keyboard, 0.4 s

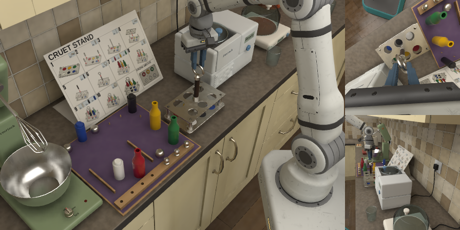R 97 779 1032, 1 100 0, -93 1 -38, 19. Base. Camera 1011, 1 70 71, 100 -1 0

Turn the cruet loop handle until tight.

> e40 x19
